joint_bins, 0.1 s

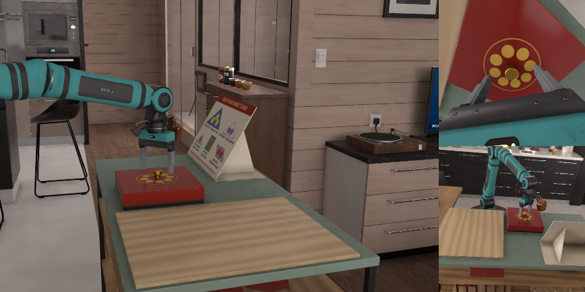R joints -38 12 90 0 77 -20, 627 439 92, 0 0 -100, -84 54 0, 90. Camera 666 -1063 512, 10 97 -23, 99 -10 1

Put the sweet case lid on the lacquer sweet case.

128 127 122 128 135 128 209
